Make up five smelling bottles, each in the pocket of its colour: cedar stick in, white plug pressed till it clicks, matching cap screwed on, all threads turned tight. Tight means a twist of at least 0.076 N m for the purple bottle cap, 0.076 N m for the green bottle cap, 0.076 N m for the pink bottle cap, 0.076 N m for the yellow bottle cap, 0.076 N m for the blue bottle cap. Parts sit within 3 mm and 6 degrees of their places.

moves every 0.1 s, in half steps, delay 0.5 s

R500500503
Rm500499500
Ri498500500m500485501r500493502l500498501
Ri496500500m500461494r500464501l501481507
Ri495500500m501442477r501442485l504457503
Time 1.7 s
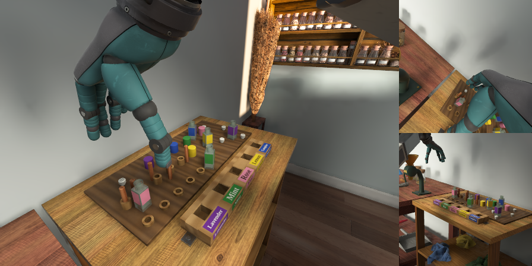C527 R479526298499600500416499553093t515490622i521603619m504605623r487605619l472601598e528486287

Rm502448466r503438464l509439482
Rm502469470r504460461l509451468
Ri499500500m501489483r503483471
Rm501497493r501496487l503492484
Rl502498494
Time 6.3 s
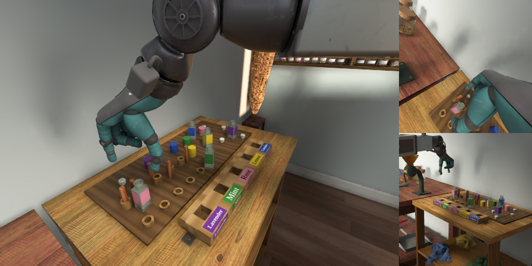C527 R472545317500600500405500530041t515507622i515589622m506536587r491532578l481532571e525494306

R497526512t500499500i500499500
R501508504t500499500i500499500
Rt500501500
Rt500500499i500498500
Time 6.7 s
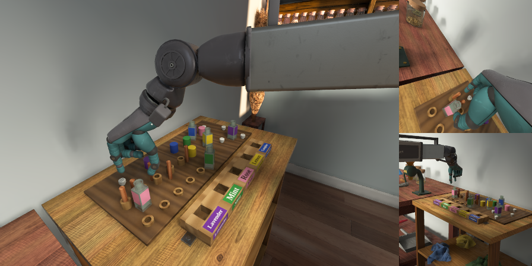C527 R466562330499600500401500512027t515516622i515578623m507536587r491532578l481532571e519509324

Rt501507498i501492499m500499498r500499498l501500499
Rt500501500i500501500m499500500r500499500l501500500
R500498503t500502500i500498500l501500500
Rt500509499i500492499m500499497r500499497l501500498
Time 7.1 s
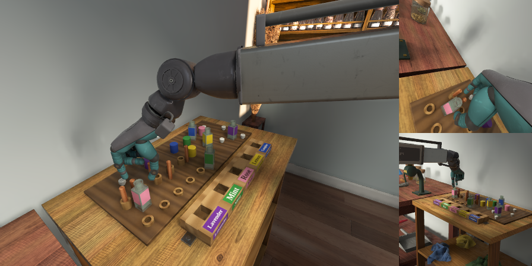C527 R466565331499600500400499509025t515516622i515576623m507536587r491532578l481532571e518513326

R500498503t499500500i499502500m500500501r500501500l501500500
Rm500500501r500501500
Rt500495501m500501502
hold
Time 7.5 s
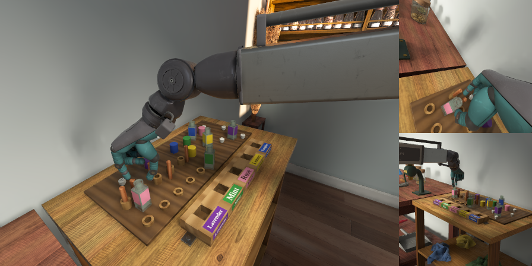C527 R466565331499600500400499509020t516520621i516573623m506536586r491531578l481532570e518513326

R501504502i500502500
R502512499498500501500
R503518498i500501500
R502522499
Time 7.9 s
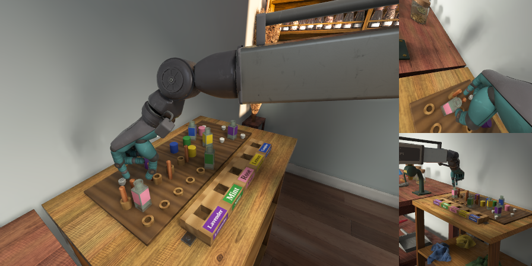C527 R466565331499600500400499509019t515521621i515574623m506536587r492532578l482532570e518512326

R501520502
R500512503
R500506503
hold
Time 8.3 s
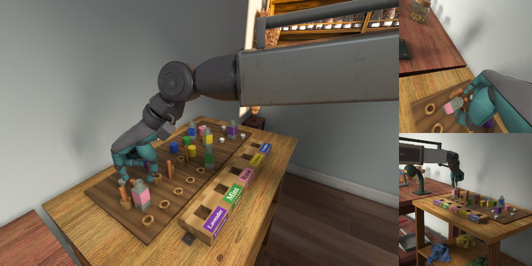C527 R466567331499600500400499509022t515519622i515576623m506537587r492532578l482532570e518513326

hold
R501500502
hold
hold
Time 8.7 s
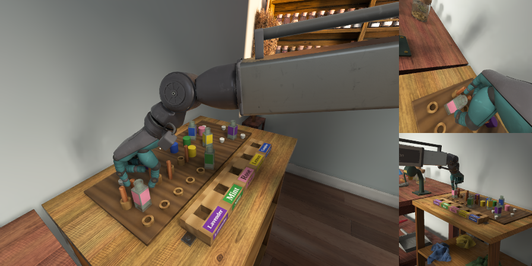C527 R466570331499600500400499509022t515519622i515576623m506537587r492532578l482532570e519517325

Rt500502500i500499500
R500500503500498500500t500505500i500495500
hold
Rt500504500i500495500
R501498502t500504500i500495500
Ri500495500
Rt499504500i500495500
Rt500504500i501495499
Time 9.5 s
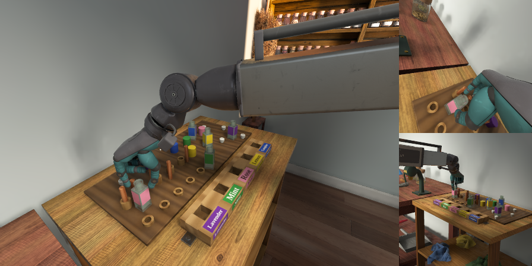C527 R466571331499600500400499508020t515521622i515574623m506537587r492532578l482532570e519517326

Rt500504500i501495499
Rt500504500i500498500
Rt500502499i499503500
Rt501506498i500498500m500499498r500499498l501500499
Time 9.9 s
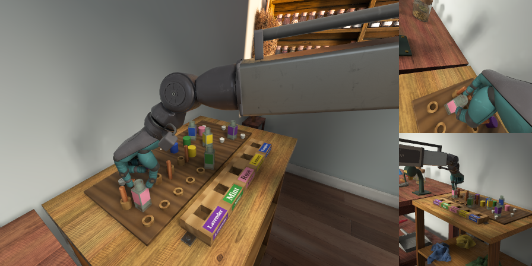C527 R466570331499600500400499508011t515526622i515567623m506537587r492532578l482532570e519517326

Rt501507497i501496499m500498496r500499496l501499496
Rt501506499i501494499m500498496l502499496
Rt500506499m500498496r500499496l502499496
Ri500495499m501498496r500499496l502500496
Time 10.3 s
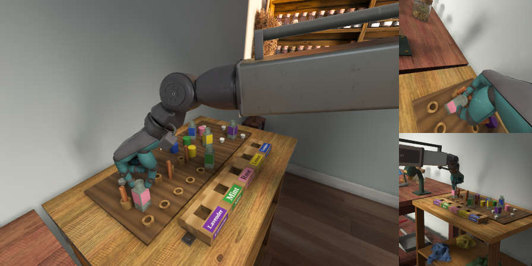C527 R466570331499600500400499508006t515529622i516564622m506537587r492532578l482532570e519517326

Ri500494499m501498496r500499496l501500497
Rm500499496r500499496l501500497
Rt501506498i501493499m500499496r500499496l501500497
Rt501508498i501492498m500499496r500499496
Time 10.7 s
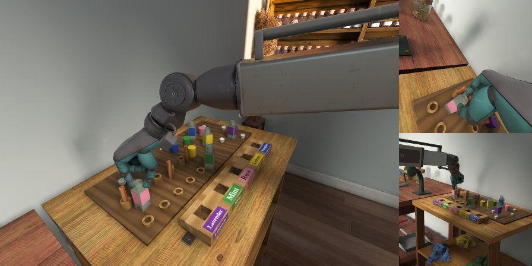C527 R466570331499600500400499508002t516532621i516564622m506535583r492531575l483531567e519517326

Rm500499496r500499496l500500498
R501498502t501509498r500500496l500500498
R505488504i501491498m500500497r500500496
R516476508t501509497m500500497l501501498
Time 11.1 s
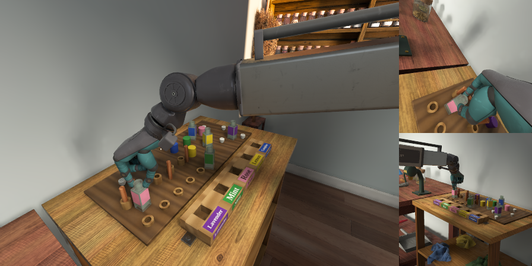C527 R466570331499600500400499508001t515533621i515564622m507533579r492530571l483531563e519517326

R545470522m500500497r500500497
R575472532500502500500m500500497
R593478539t501510497i501489498
R599484542t502512496i502487497r499500498
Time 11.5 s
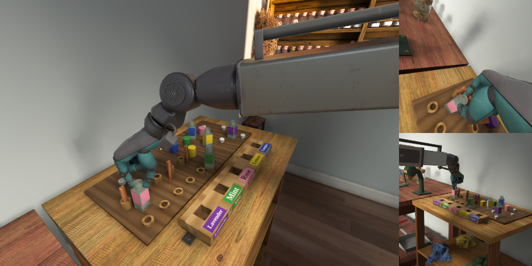C527 R466570331499600500400499508000t515533622i516564622m507532574r492529567l483530559e519516326

R600486543499502498500t502513496i502486497
R600488543t502513495
R600490543
R600490543500502497500
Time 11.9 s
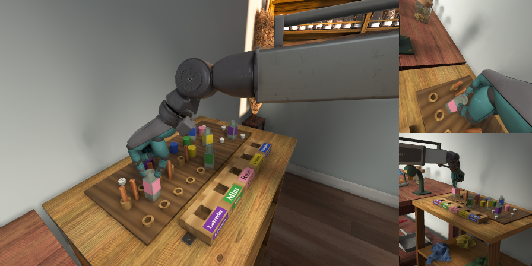C527 R478564335498600500400498509000t515534622i515564622m507532571r492529565l483531557e533511330

R600492543
R596498541500502500500
R577510535
R553520526
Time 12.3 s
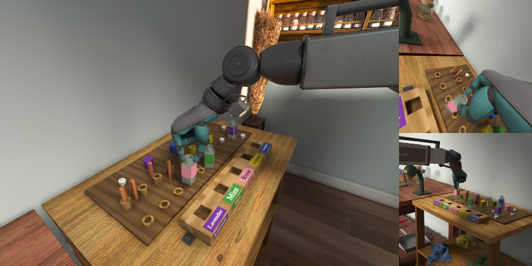C527 R500561345498600500400498510000t515533622i516563622m507532570r492529564l483531557e554509336

R527518513
hold
R500500503
hold
